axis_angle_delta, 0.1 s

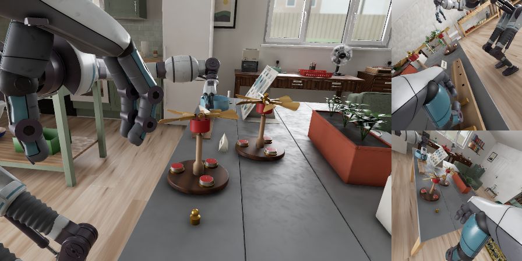R 498 -341 304, 0 0 -100, 71 71 0, 80, tips 21 8 153, 34 108 155, 9 108 155. L 557 704 51, 1 -7 -100, -14 99 -7, 5, tips 24 -40 133, 27 -76 136, 9 -54 93. Base. Camera 645 -587 406, -11 93 -34, 99 13 3

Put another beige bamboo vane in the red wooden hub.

right position: 0.0 0.0 0.0; gripper: 8.0; thumb: 0.0 0.0 0.0; index: 0.0 0.0 0.0; middle: 0.0 0.0 0.0
left position: 0.0 0.1 -0.4; rotation: 0.87 0.43 0.24 0.2; gripper: 0.5; middle: 0.0 0.0 0.0
base: 0.0 0.0 0.0
